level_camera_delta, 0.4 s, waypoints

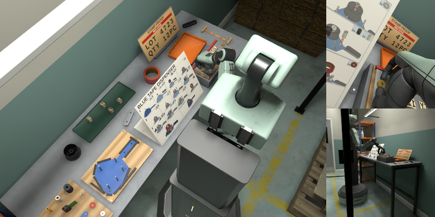R 201 1358 1028, 0 100 0, -64 0 77, 9, tips 21 36 128, 24 76 130, 8 52 81, -13 49 73. Base. Camera 2296, -2 87 50, 100 2 0

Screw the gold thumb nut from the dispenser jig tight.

R498498502500426501501t500499500i500498501m500500509r500500507 B499500500
